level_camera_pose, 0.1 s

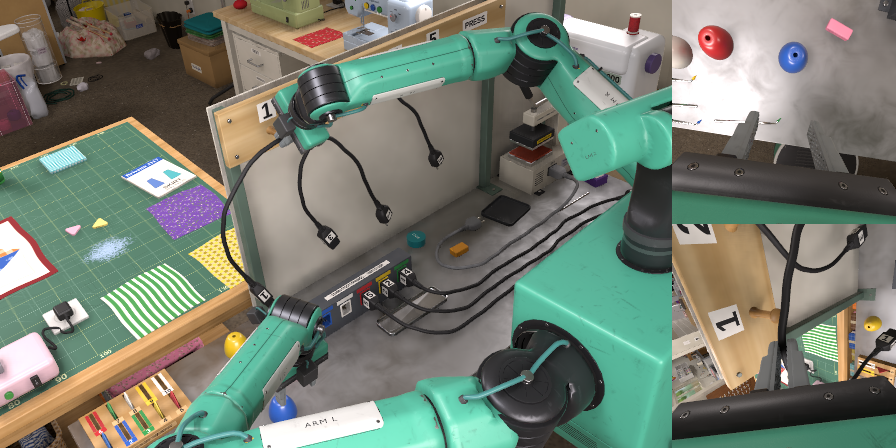R -161 612 1124, -45 68 58, 42 73 -53, 8. L -169 958 813, -13 98 17, 78 0 63, 56. Base. Camera 1127, -6 59 81, 100 10 0
R460653531455568558542573447008 L458739453487598517578500563056 B500500500

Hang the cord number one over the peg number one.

R457653534455568558542574447000
